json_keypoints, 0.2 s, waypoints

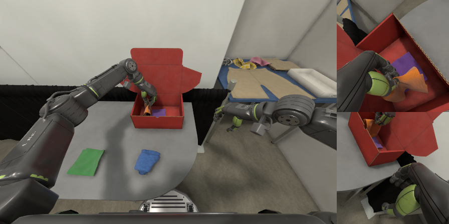R 389 -238 963, 8 5 -100, 81 57 9, 50, tips 15 14 125, 21 79 125, 4 79 125, -13 80 122, -28 81 110. L 578 114 907, 0 18 -98, 2 98 18, 0, tips 17 -44 122, 22 -57 126, 5 -53 123, -13 -51 122, -27 -52 109. Base. Head 0 48. Camera 102 -1 1360, 67 0 -74, 0 -100 0
{"right": {"points": [379.1, -243.8, 1082.7, 360.3, -257.9, 960.0, 416.9, -218.0, 966.4], "thumb": [14.9, 14.5, 124.7], "index": [21.2, 78.8, 125.5], "middle": [3.6, 79.2, 125.4], "ring": [-12.7, 79.9, 121.6], "little": [-27.7, 81.3, 109.6]}, "left": {"points": [578.3, 92.0, 1025.3, 577.9, 123.5, 909.0, 577.5, 103.8, 905.4], "thumb": [16.5, -43.6, 122.4], "index": [21.9, -56.6, 125.7], "middle": [4.5, -53.1, 123.5], "ring": [-12.8, -50.5, 122.0], "little": [-27.3, -51.9, 109.0]}, "base": [0.0, 0.0, 0.000], "head": [-0.001, 0.837]}

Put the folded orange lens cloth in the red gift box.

{"right": {"points": [379.1, -243.8, 1082.6, 360.4, -258.0, 960.0, 416.8, -218.2, 966.3], "thumb": [15.0, 14.8, 124.7], "index": [21.2, 78.3, 125.5], "middle": [3.6, 78.6, 125.4], "ring": [-12.7, 80.3, 121.6], "little": [-27.7, 81.5, 109.5]}, "left": {"points": [576.6, 72.6, 1012.0, 577.1, 110.3, 897.7, 576.7, 90.8, 893.0], "thumb": [17.3, -57.6, 116.4], "index": [20.0, -45.8, 121.2], "middle": [3.8, -51.4, 122.7], "little": [-27.2, -51.9, 109.0]}}
